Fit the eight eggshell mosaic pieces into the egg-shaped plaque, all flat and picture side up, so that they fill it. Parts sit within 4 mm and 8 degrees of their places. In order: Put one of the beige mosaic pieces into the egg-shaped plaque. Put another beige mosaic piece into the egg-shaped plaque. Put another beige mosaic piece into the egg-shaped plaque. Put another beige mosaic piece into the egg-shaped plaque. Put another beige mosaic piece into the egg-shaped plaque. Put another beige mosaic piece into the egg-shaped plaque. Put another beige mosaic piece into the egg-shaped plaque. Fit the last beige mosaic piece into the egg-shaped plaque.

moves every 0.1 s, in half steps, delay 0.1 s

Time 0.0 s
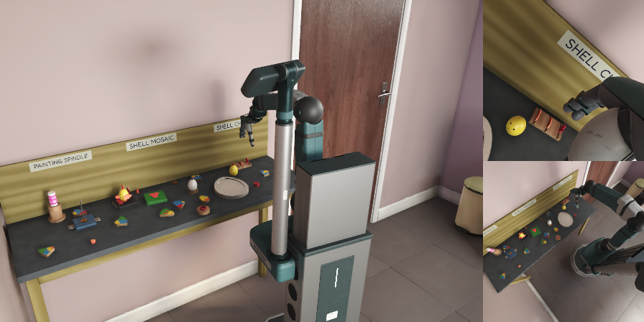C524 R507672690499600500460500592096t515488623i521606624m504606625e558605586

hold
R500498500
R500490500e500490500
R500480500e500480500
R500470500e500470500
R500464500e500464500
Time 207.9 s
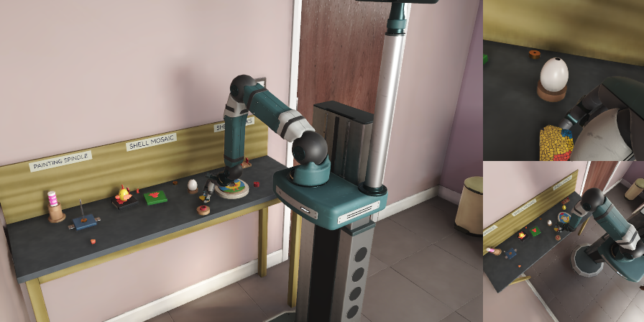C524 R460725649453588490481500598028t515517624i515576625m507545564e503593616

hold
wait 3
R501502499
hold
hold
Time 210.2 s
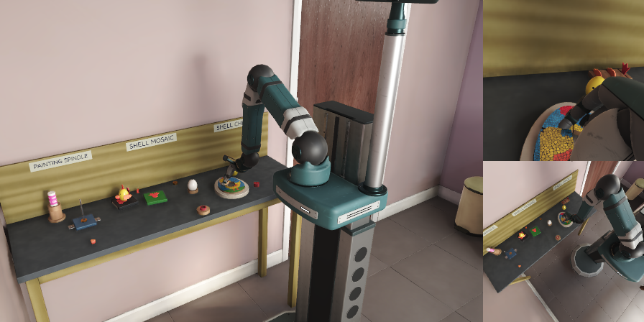C524 R482714672446584505510500599028t515517624i515576625m507545564e520585624

R521506519500506500500
R515510513500504500500
R510514507
R506516503
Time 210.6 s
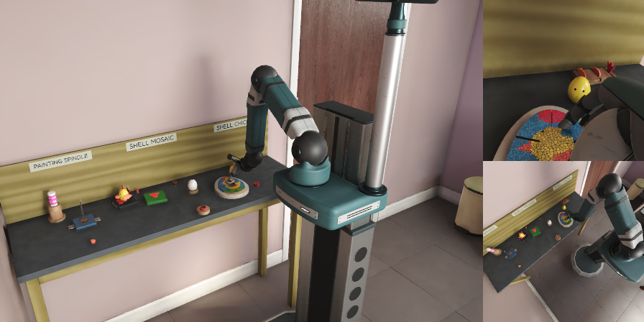C524 R487715676446584508515500599028t515517624i515576625m507545564e523587626

hold
R501504501500500500500
hold
hold
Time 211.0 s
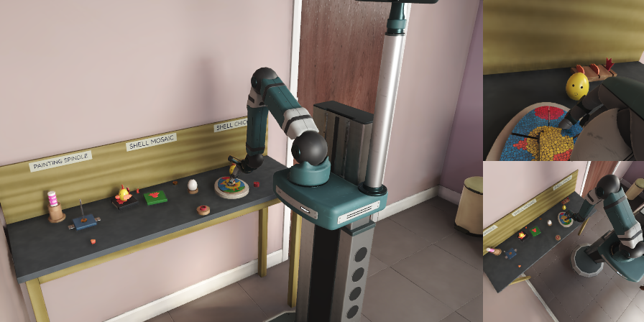C524 R488717677447584508515500599028t515517624i515576625m507545564e523589627

R499500499
R497502497500502503500
hold
hold
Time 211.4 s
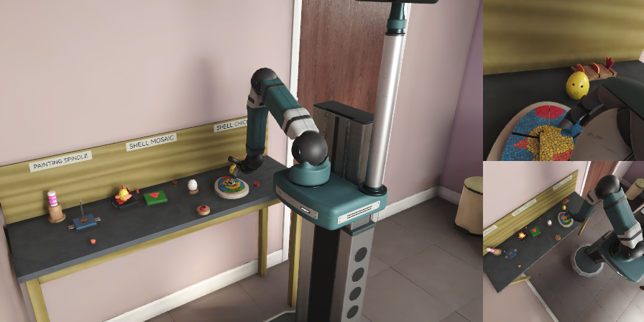C524 R488718677446584509516500599028t515517624i515576625m507545564e523589627

hold
R499500501
R500502503
R501506501
R500508500
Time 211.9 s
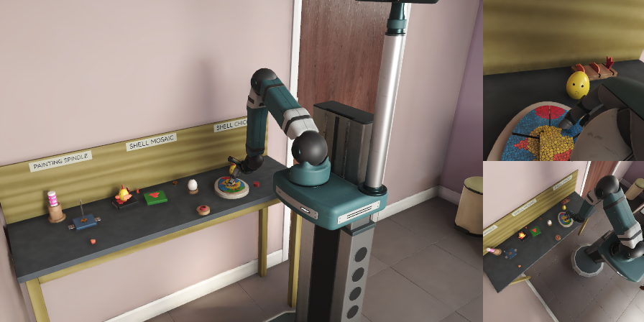C524 R488718677446583509516500599028t515517624i515576625m507545564e523590628

R500506500
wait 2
Rt500505500i500495500
Rt500502500i500498500
Rt500499500i500501500
Rt500497500i500503500
